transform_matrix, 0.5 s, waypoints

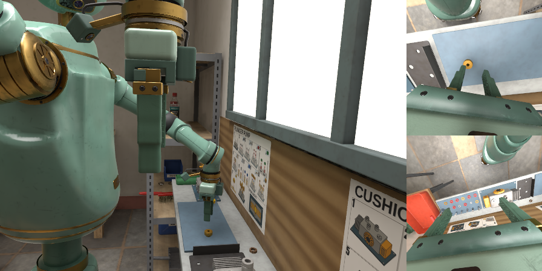R 276 -402 414, 0 0 -100, 0 100 0, 110. L 419 144 69, -1 1 -100, 31 95 0, 39. Base. Camera 299 -715 480, 11 98 -16, 99 -10 3
right matrix: -1.000 0.000 -0.001 0.276 0.000 1.000 -0.001 -0.402 0.001 -0.001 -1.000 0.414; gripper: 0.110
left matrix: -0.951 0.309 -0.006 0.419 0.309 0.951 0.006 0.144 0.008 0.004 -1.000 0.069; gripper: 0.039
base: 0.000 0.000 0.000

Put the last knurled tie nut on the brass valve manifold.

right matrix: -1.000 0.000 0.000 0.276 0.000 1.000 0.000 -0.401 0.000 0.000 -1.000 0.414
left matrix: -0.967 0.254 -0.006 0.418 0.254 0.967 -0.004 0.129 0.005 -0.005 -1.000 0.043
